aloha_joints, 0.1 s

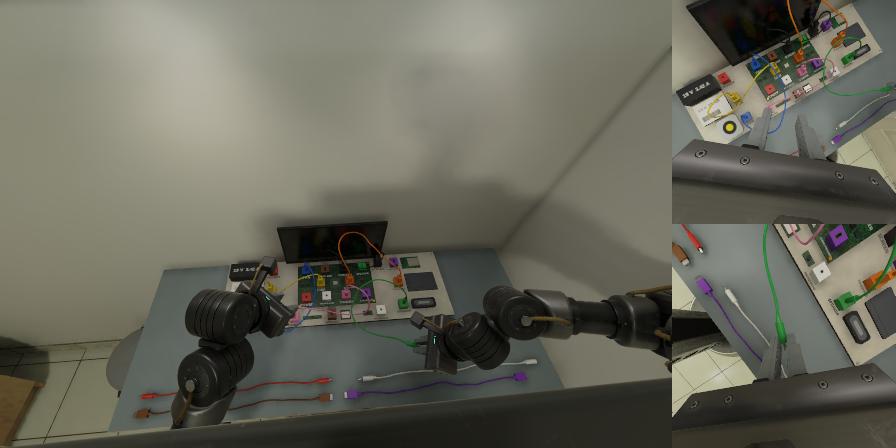R joints 33 54 -84 129 -46 -53 63, 286 -225 113, 21 23 -95, 93 -36 12, 10. L joints -5 5 -34 137 20 -100 -27, 369 84 242, 41 -33 -85, -68 -73 -4, 34. Torso joints 918. Base. Head -5 52. Camera 125 -6 827, 61 -5 -79, -9 -100 0
[-0.080, 0.084, -0.595, 2.398, 0.349, -1.749, -0.480, 0.31, 0.574, 0.934, -1.460, 2.249, -0.799, -0.918, 1.101, 0.09, 0.918, 0.000, 0.000, 0.000, -0.087, 0.906]

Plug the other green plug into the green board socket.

[-0.024, 0.124, -0.692, 2.386, 0.121, -1.745, -0.084, 0.31, 0.426, 0.985, -1.384, 2.288, -0.474, -0.944, 0.844, 0.00, 0.918, 0.000, 0.000, 0.000, -0.086, 0.906]
